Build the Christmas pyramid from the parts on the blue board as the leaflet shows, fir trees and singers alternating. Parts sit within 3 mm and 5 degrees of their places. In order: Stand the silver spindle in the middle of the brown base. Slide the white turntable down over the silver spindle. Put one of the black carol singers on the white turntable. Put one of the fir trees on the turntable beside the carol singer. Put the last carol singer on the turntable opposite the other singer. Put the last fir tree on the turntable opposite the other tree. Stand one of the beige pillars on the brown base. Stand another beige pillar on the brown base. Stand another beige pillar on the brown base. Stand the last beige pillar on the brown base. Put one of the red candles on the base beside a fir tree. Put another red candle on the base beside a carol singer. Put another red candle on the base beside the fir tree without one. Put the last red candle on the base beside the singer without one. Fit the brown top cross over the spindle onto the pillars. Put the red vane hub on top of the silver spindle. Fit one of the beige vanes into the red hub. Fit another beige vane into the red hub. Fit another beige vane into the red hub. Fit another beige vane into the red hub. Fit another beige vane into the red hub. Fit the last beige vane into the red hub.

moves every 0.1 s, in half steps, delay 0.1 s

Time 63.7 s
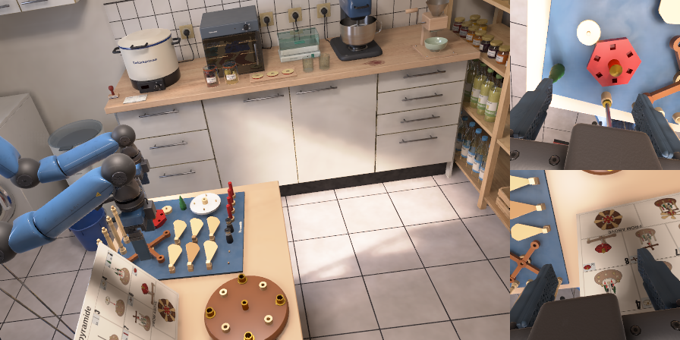C535 R403688440500600500511500401094e330653416 L367723544500600500511500401094e292672516

hold
L500488500501500498500
L500472500502500494500
L502450501504500489500
R498498499 L504426501507500483500
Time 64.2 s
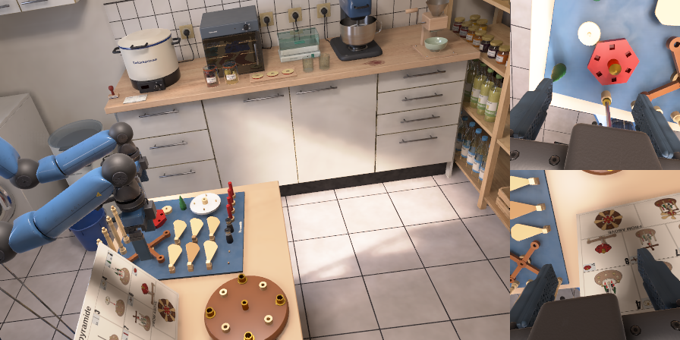C535 R403688440500600500511500401094e330653416 L367719544503600501511501401094e291672516

L504408501506500479500
L502402501509500473500
L493406497511500472500
L478416491510500476500
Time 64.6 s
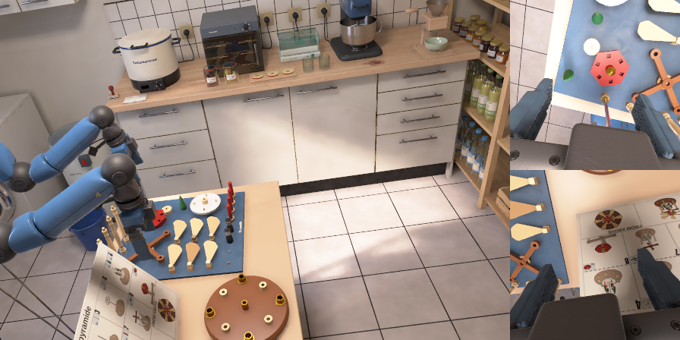C535 R402688440500600500511500401094e330653416 L367699544521597508512505401094e287674515

L458440481507500483500
L438472473502500490500
L423500467
L413520463
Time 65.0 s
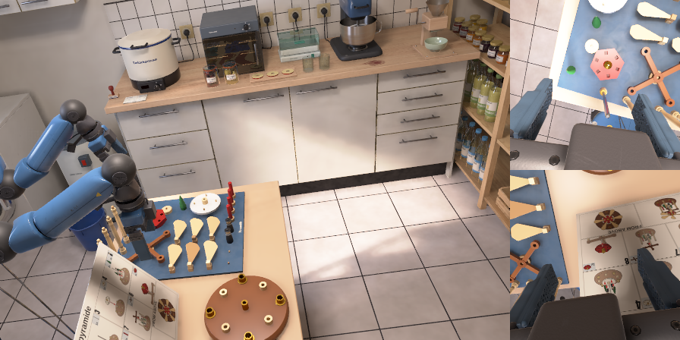C535 R403688440500600500511500401094e330653416 L357688539533594511512508401094e277677511

L410530462498500506500
L410532462496500511500
L410534462495500513500
L410534462494500515500
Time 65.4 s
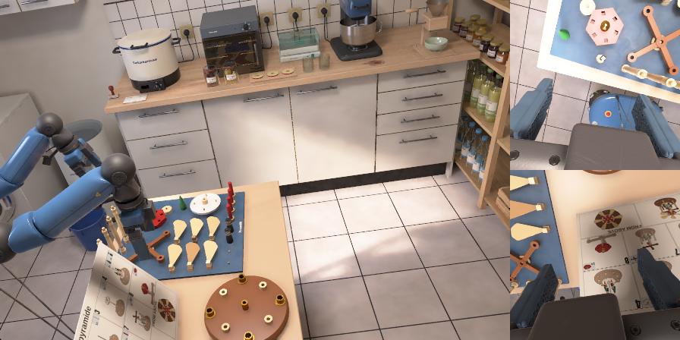C535 R402688440500600500511500401094e330653416 L337695531528596510512506401094e258680504

L408534461493500517500
L407534463493500517500
L407534463494500515500
L408532461495500513500
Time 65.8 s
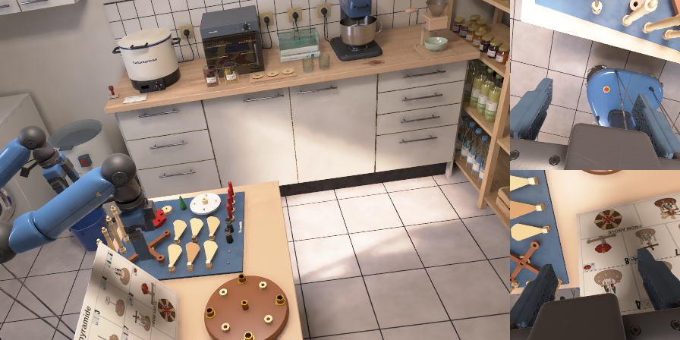C535 R403688440500600500511500401094e330653416 L316702522516598505512503401094e239678498

L412532463495500513500
L417530465497500514500
L430524470497500514500
L450516480496500516500
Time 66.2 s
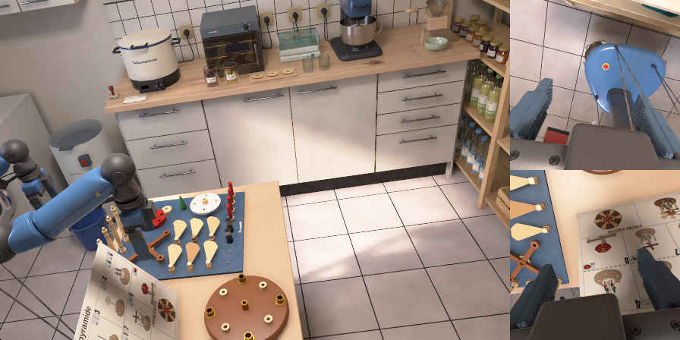C535 R402688440500600500511500401094e330653416 L297709514506600502511501401094e220671493

L472510489496500511500
L491504496
hold
hold
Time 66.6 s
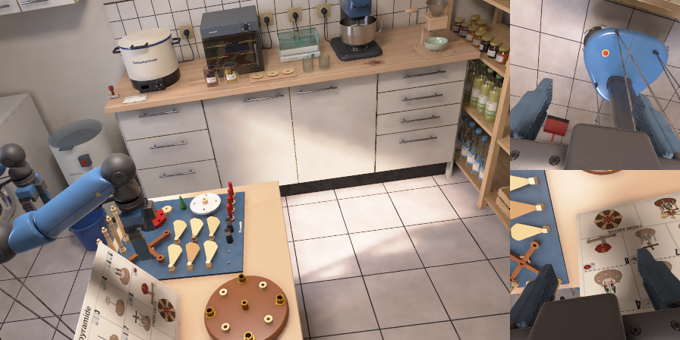C535 R403688440500600500511500401094e330653416 L292711512500600500511500401094e215669493

hold
B500501500
B500504500
B501508500
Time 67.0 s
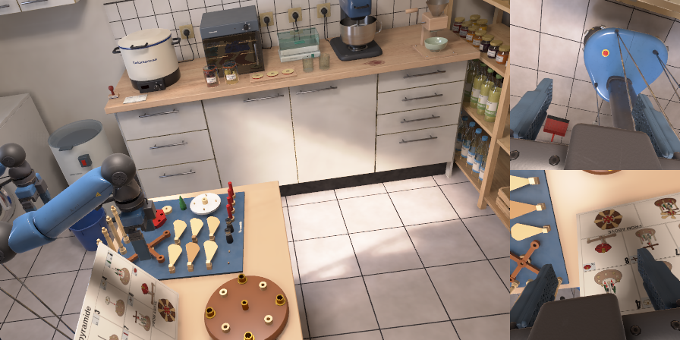C535 R402688440500600500511500401094e330653416 L292711512500600500511500401094e216669493

B501513499
B501517499
B501521500
B502524500
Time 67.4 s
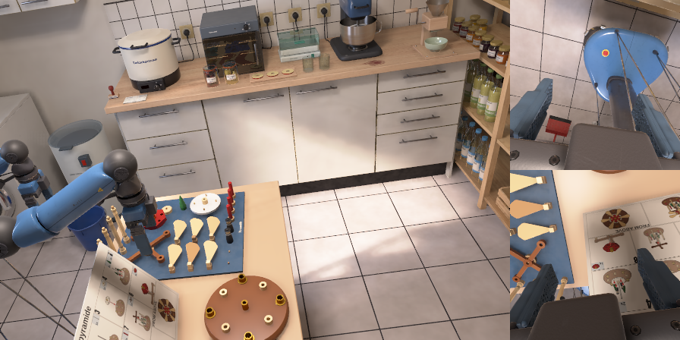C535 R402688446500600500511500401094e330653421 L292711518500600500511500401094e215669498

B503528499
B503532498
B502535499
B503538499
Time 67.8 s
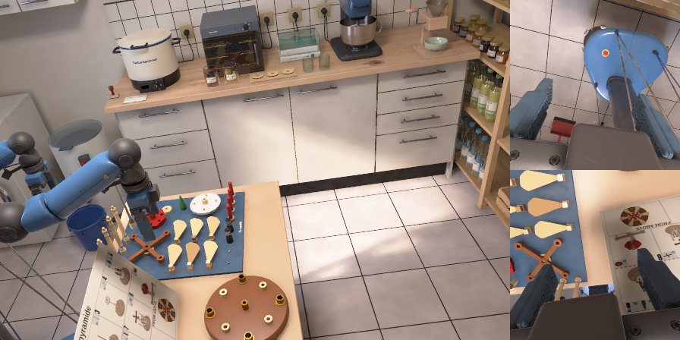C535 R402688458500600500510500401094e329653433 L291711531500600500511500401094e215669511

B503542499
B503545498
B503548498
B504550498
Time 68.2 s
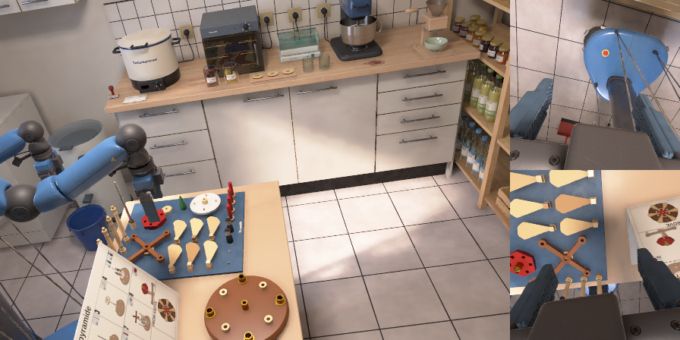C535 R401688477500600500510500400094e328653452 L291711550500600500510500401094e215669529

B504552499
B504554499
B505557498
B505559498
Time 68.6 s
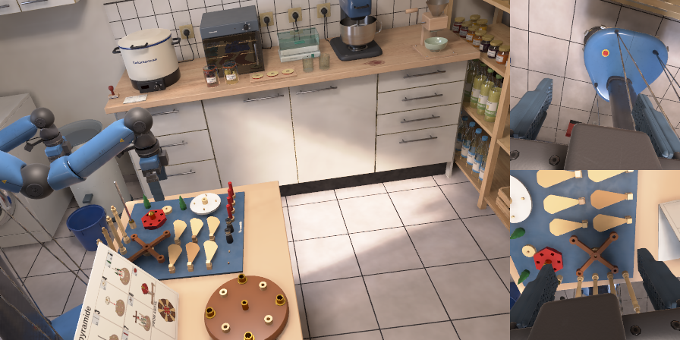C535 R401688500500600500509500400094e328653475 L291711574500600500510500400094e214669553

B505560498
B504561498
B505562498
B505563498
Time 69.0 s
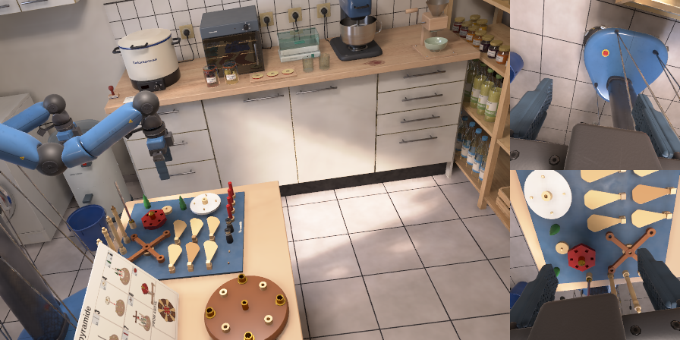C535 R400688527500600500509500400094e327653501 L291711601500600500509500400094e214669580

B505564498
L500500500 B504564498
B505564498
B505563498
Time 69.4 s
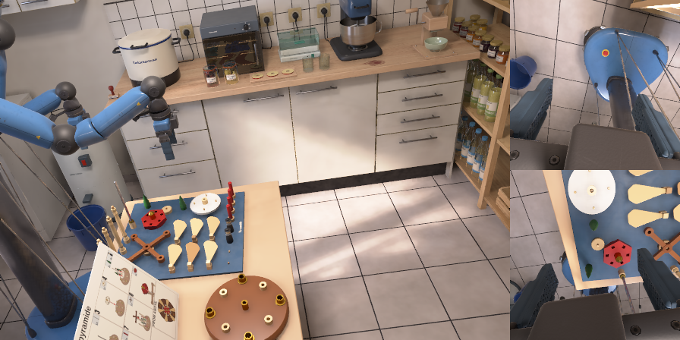C535 R400688554500600500508500400094e327653529 L291711630500600500509500400094e214669609

B505562498
B505562498
B505561498
B504559498
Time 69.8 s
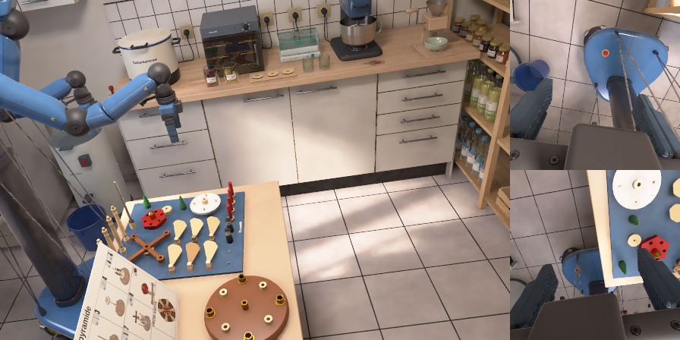C535 R400688581500600500508500400094e326653557 L291711657500600500508500400094e214669637

B504557498
B504556498
B504554498
B504552498
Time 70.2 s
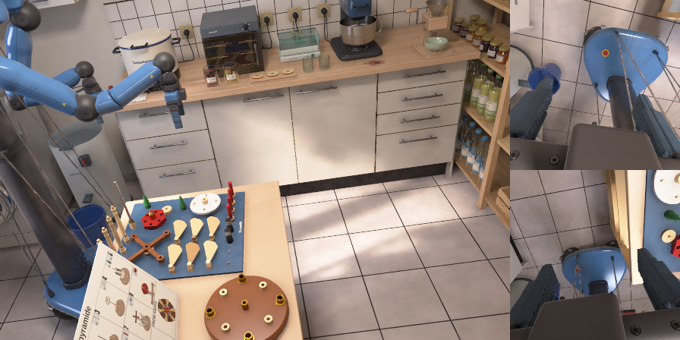C535 R399688606500600500507500400094e326653582 L291711683500600500507500400094e215669663

B504549499
B504546499
B504543499
B503540498
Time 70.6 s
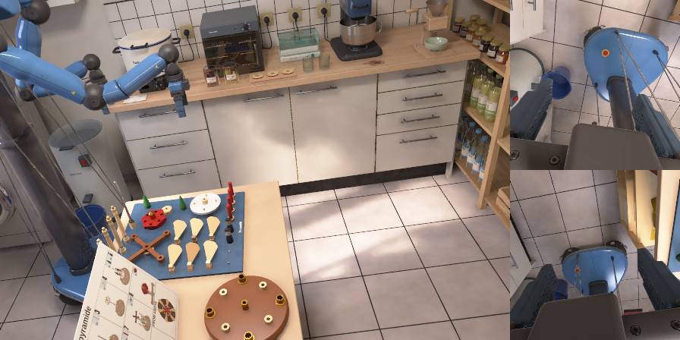C535 R400688627500600500507500400094e326653604 L292711704500600500507500400094e215669686

B502537498
B502533499
B503530500
B502526499
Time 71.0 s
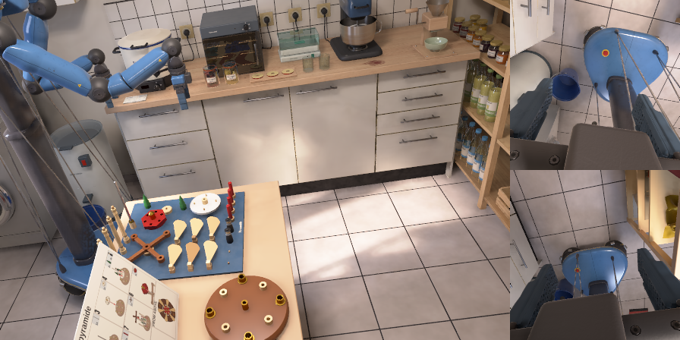C535 R400688643500600500506500400094e326653621 L292711720500600500507500400094e215669703

B502522499
B501518499
B501515500
B501511500
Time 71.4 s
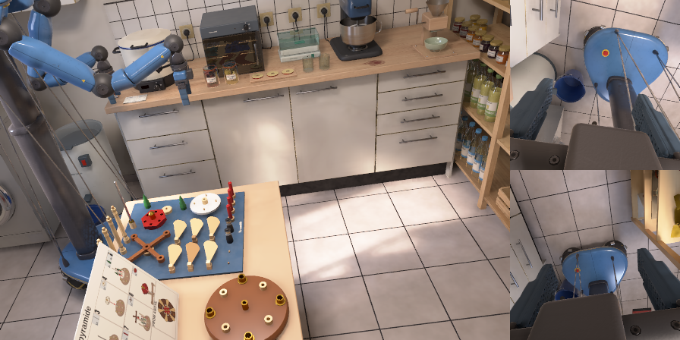C535 R400688652500600500506500400094e326653631 L293711730500600500506500400094e216669713

B501506500
hold
hold
hold
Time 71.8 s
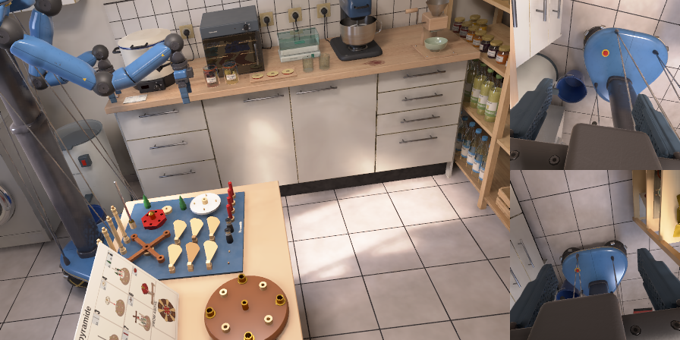C535 R400688654500600500506500400094e326653634 L293711732500600500506500400094e216669716

hold
B501500500
B503501500
B505501500
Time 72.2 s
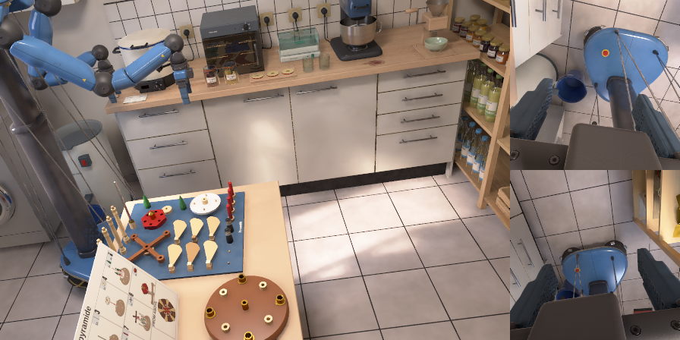C535 R400688653500600500506500400094e326653634 L293711731500600500506500400094e216669716

B506500500
B507500500
B509500500
B511500500
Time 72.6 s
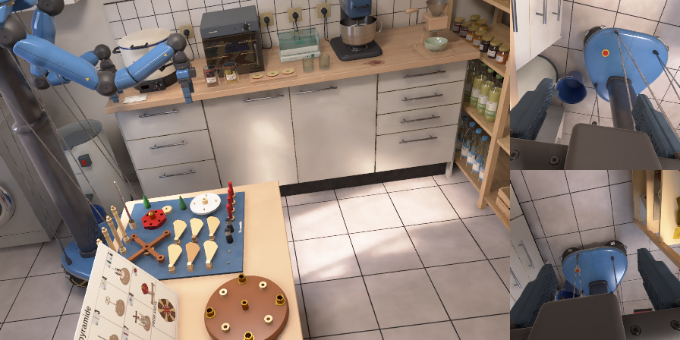C535 R403688654500600500506500400094e329653634 L296711732500600500506500400094e219669716

B512500500
B512500500
B514500500
B516500500
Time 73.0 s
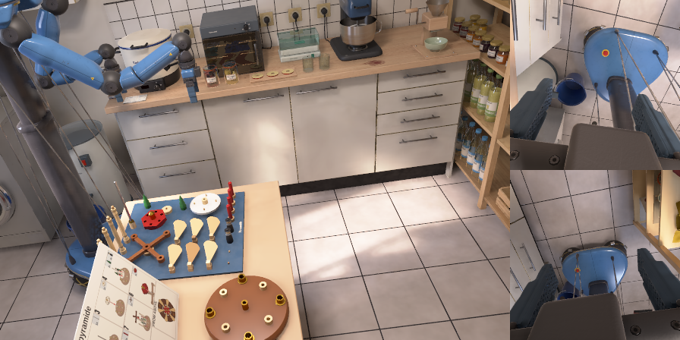C535 R408688654500600500506500400094e334653634 L301711732500600500506500400094e224669717

B517500500
B518500500
B520500501
B521500501
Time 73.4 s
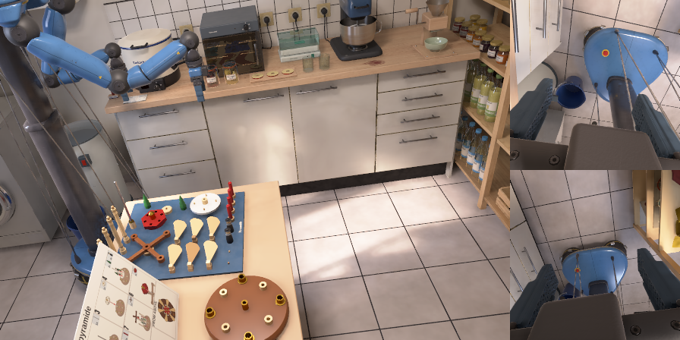C535 R416688655500600500506500400094e342653635 L309711733500600500506500400094e231669717

B522500500
B524500500
B525500500
B526500500
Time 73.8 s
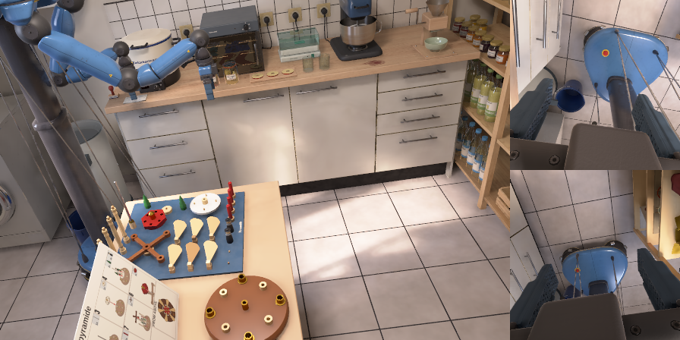C535 R427688656500600500506500400094e352653635 L319711733500600500507500400094e241669718

B527500500
B528500500
B529500500
B530500500
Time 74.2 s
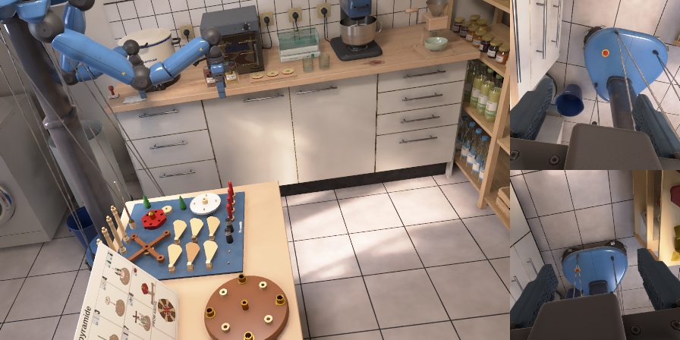C535 R439688656500600500506500400094e364653636 L332711734500600500506500400094e253669718

B531500501
B532500501
B533500500
B534500500
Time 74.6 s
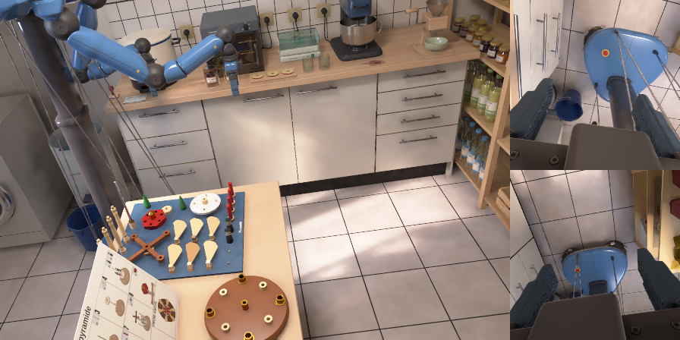C535 R453688658500600500506500400094e378653637 L345711735500600500507500400094e267669719

B535501500
B536501500
B536500500
B537500501
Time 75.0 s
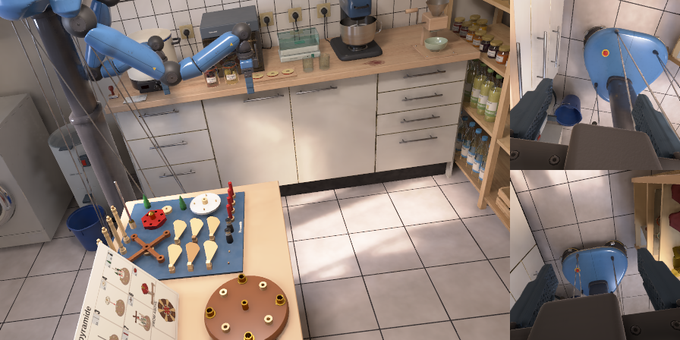C535 R469688659500600500506500400094e393653638 L361711736500600500507500400094e283669720

B538500501
B538500500
B538500500
B539500500
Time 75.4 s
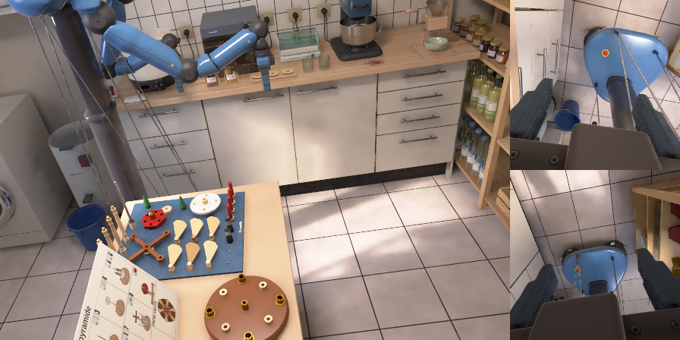C535 R486688660500600500506500400094e410653639 L378711737500600500507500400094e299669721

B540500500
B540500500
B540500501
B541500501
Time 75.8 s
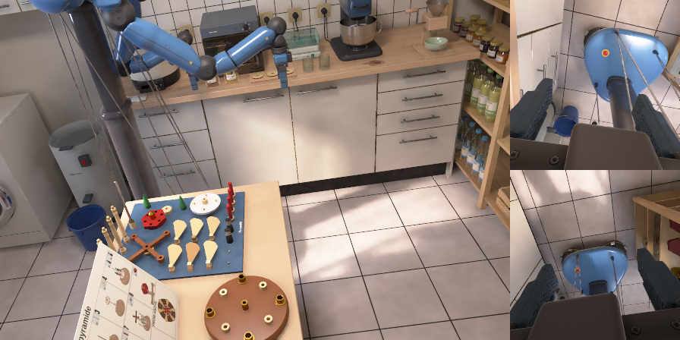C535 R503688661500600500506500400094e428653641 L396711739500600500507500400094e317669722

B542500500
B541500500
B541500500
B541500500
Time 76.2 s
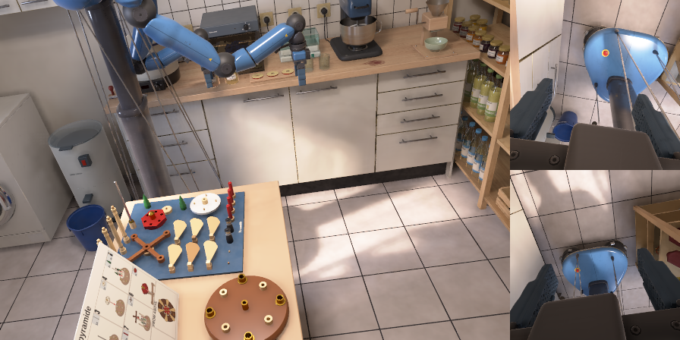C535 R522688663500600500507500400094e446653642 L414711740500600500507500400094e335669724

B542500500
B541501501
B541501501
B541500500
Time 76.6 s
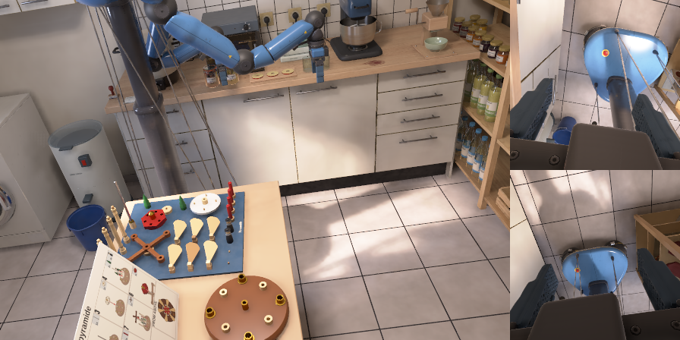C535 R540688664500600500507500400094e465653643 L433711741500600500507500400094e354669725

B541500500
B541500500
B541500500
B540500501
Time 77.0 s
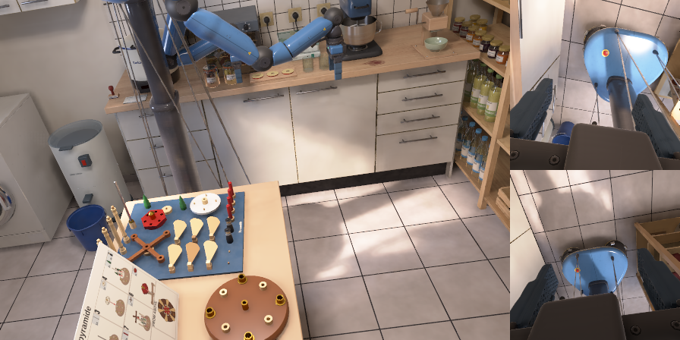C535 R559688665500600500507500400094e483653645 L451711742500600500507500400094e372669726

B540500501
B539500500
B539500500
B538500500
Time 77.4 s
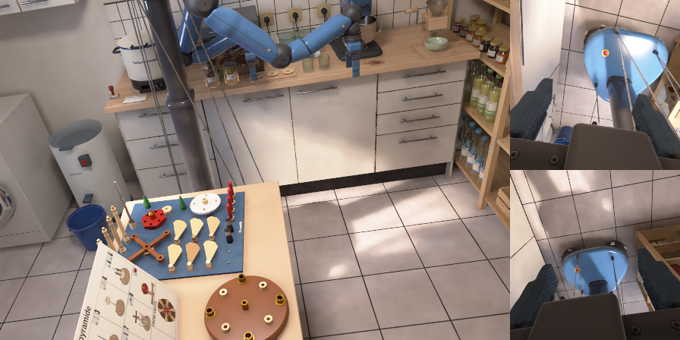C535 R577688667500600500507500400094e501653646 L469711744500600500507500400094e390669727

B538500500
B537500500
B537500501
B536500501
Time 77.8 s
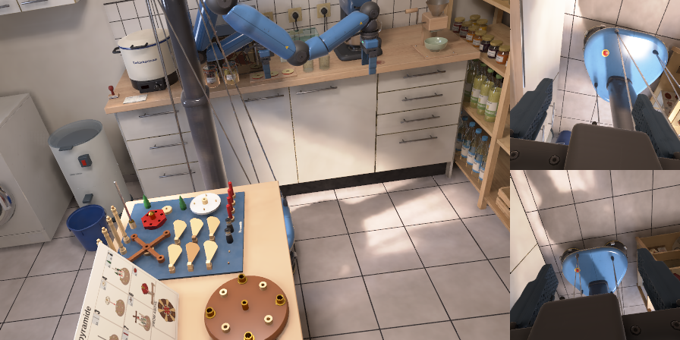C535 R593688668500600500507500400094e518653647 L485711745500600500507500400094e407669728

B535500500
B534500500
B533500500
B532500500
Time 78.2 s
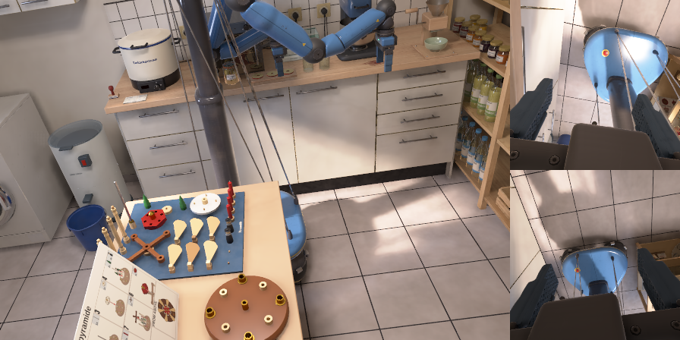C535 R609688669500600500507500400094e534653648 L501711746500600500507500400094e422669729

B531500500
B530500501
B530500500
B529501500
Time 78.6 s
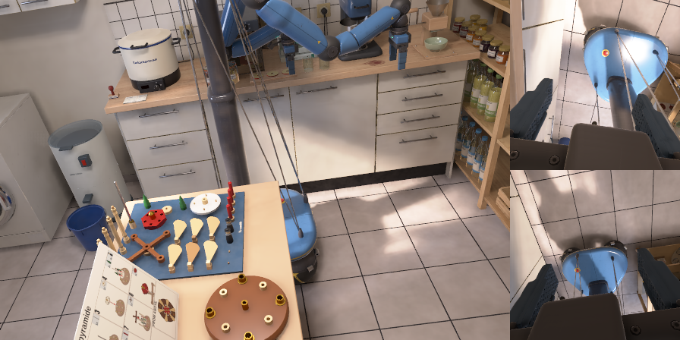C535 R623688671500600500507500400094e548653650 L515711747500600500508500400094e436669730

B527501500
B526500501
B525499500
B524500500
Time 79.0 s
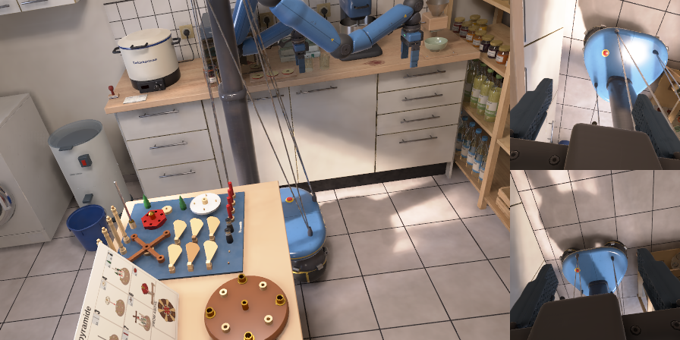C535 R635688672500600500507500400094e560653651 L527711748500600500508500400094e449669732

B522500500
B521500500
B520500500
B519500500
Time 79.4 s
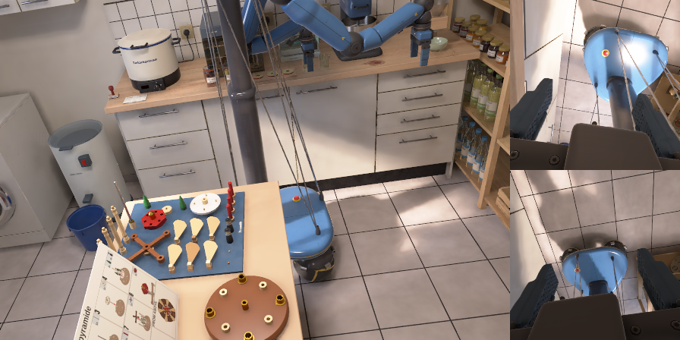C535 R645688672500600500507500400094e570653651 L537711749500600500508500400094e459669732

B518500500
B516500500
B515500501
B513500501
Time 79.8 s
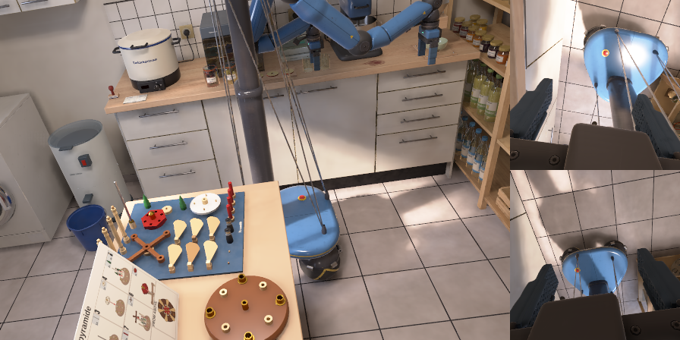C535 R653688673500600500507500400094e578653652 L544711749500600500508500400094e467669733

B512500500
B510500499
B509500500
B508500500
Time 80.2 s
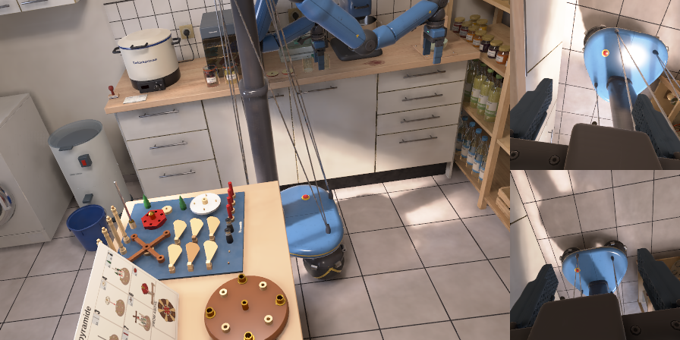C535 R658688673500600500507500400094e584653652 L549711750500600500508500400094e472669733

B506500500
B504500500
B503500500
hold
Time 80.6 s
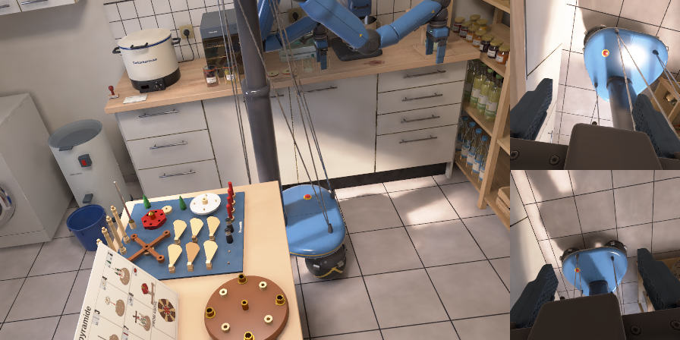C535 R660688674500600500507500400094e586653653 L552711750500600500508500400094e475669733

hold
hold
E493500
E471499
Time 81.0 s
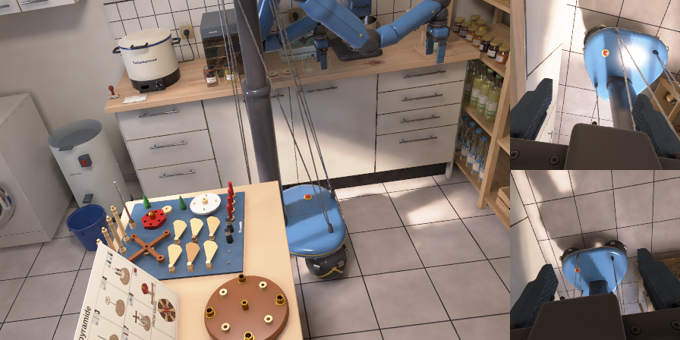C535 R660688673500600500507500400094e587653653 L552711750500600500508500400094e475669733

E439497
E408496
E389495
E386495
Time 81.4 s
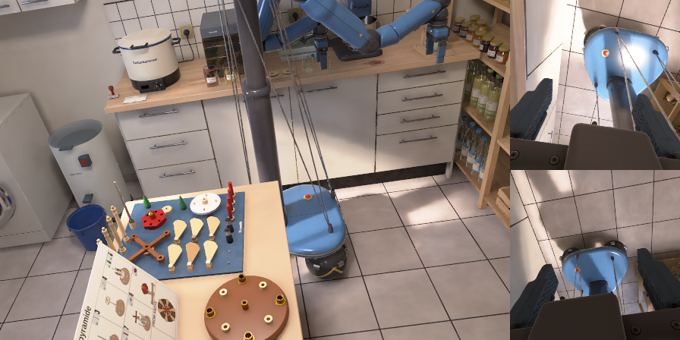C535 R660688673500600500507500400094e587653653 L552711750500600500508500400094e475669733

E403496
E434497
hold
hold
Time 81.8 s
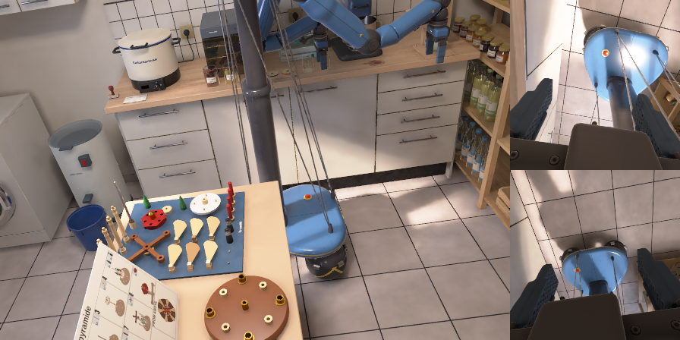C535 R660688673500600500507500400094e587653653 L552711750500600500508500400094e475669733

hold
hold
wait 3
B501500499
B503500497
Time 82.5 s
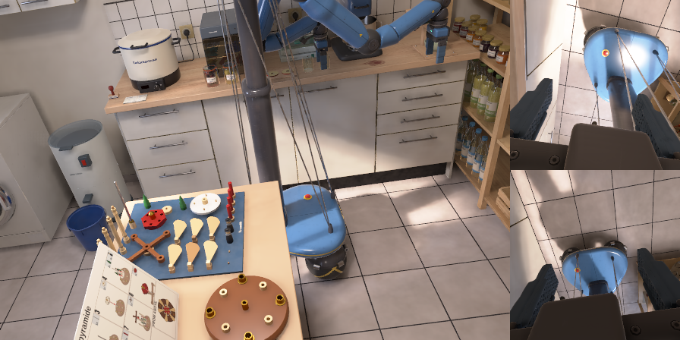C535 R660688673500600500507500400094e587653653 L552711750500600500508500400094e475669733

B505500494
B506500491
B508500488
B511499485
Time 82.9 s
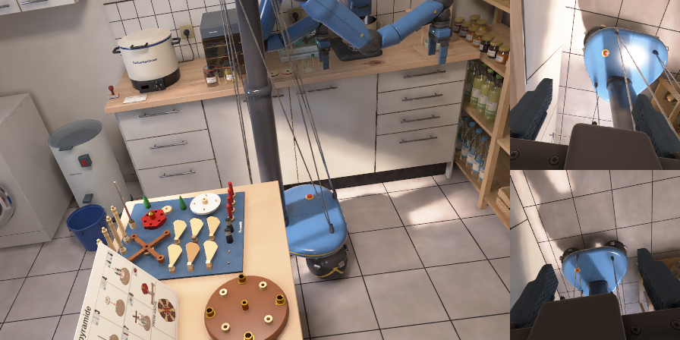C535 R662688670500600500505500400094e588653651 L556711749500600500505500400094e478669734

B513499482
B515500480
B517500477
B519499475
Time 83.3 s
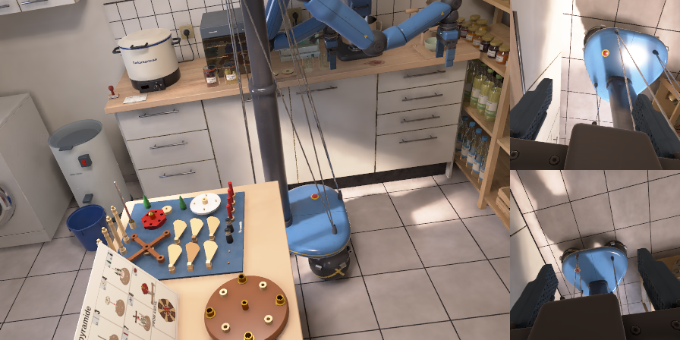C535 R667688661500600500499500400094e591653647 L565711746500600500500500400094e486669735

B520499472
B522499470
B524499467
B526499465
